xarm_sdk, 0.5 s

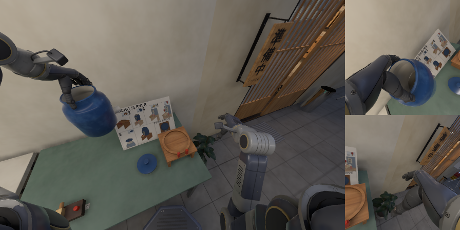R 456 -249 330, 35 15 -93, 88 -39 27, 96, tips 15 -12 123, 24 105 124, 6 106 125, -10 40 67, -22 39 60. L 488 334 518, -1 0 -100, -100 1 1, 96, tips 18 13 122, 22 -115 120, 3 -114 123, -13 -113 119, -28 -105 101. Base. Camera 116 0 787, 69 -3 -72, -4 -100 0
right.set_servo_cartesian([456.0, -249.1, 330.2, 164.0, -15.6, 70.9])
right.set_gripper_position(850)
right.move_thumb(15.1, -12.3, 123.0)
right.move_index(23.9, 105.4, 124.4)
right.move_middle(6.1, 106.3, 125.3)
right.move_ring(-9.5, 40.0, 66.5)
right.move_little(-21.6, 39.4, 60.0)
left.set_servo_cartesian([488.3, 333.8, 517.8, 179.5, -0.2, -90.6])
left.set_gripper_position(850)
left.move_thumb(18.3, 12.8, 122.1)
left.move_index(22.1, -114.7, 119.5)
left.move_middle(2.9, -114.1, 122.6)
left.move_ring(-13.2, -112.6, 118.7)
left.move_little(-28.1, -105.4, 101.4)
base.move(0.0, 0.0, 0.0)

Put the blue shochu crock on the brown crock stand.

right.set_servo_cartesian([455.3, -249.7, 330.0, 164.0, -15.7, 70.9])
right.move_thumb(14.9, -12.0, 123.1)
right.move_index(23.1, 105.6, 124.3)
right.move_ring(-9.5, 40.0, 66.4)
right.move_little(-21.5, 39.5, 60.0)
left.set_servo_cartesian([488.2, 277.0, 531.7, 180.2, -0.1, -112.5])
left.move_thumb(16.0, -22.8, 123.9)
left.move_index(20.7, -89.2, 126.8)
left.move_middle(3.9, -98.2, 124.6)
left.move_ring(-12.4, -106.0, 120.7)
left.move_little(-27.9, -105.0, 101.7)
base.move(0.0, -0.1, 0.0)
